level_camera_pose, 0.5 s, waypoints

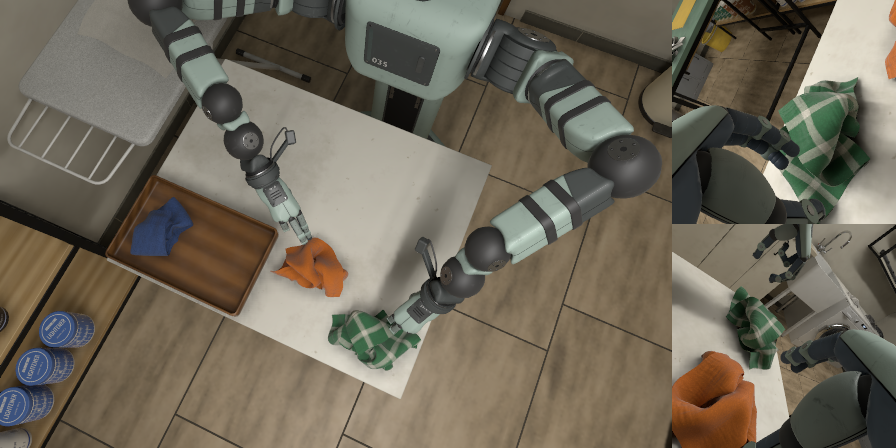R -90 906 258, 12 98 -18, 51 -21 -84, 81, tips 13 -11 103, 19 87 105, 5 90 105, -8 33 56. L 135 933 77, 8 99 8, 74 -11 66, 36, tips 12 -15 105, 20 -64 106, 6 -64 106, -9 -34 55. Base. Camera 1065, -1 96 27, 100 1 0
R477726315512598482551479416081t500500500i500500500m500500500r500500500 L534733269508599508574489566036t500500500i500500500m500500500r500500500 B500500500

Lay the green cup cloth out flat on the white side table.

R479726315510598482550480416081i501504500m500500499 L511738249516596521558473577036
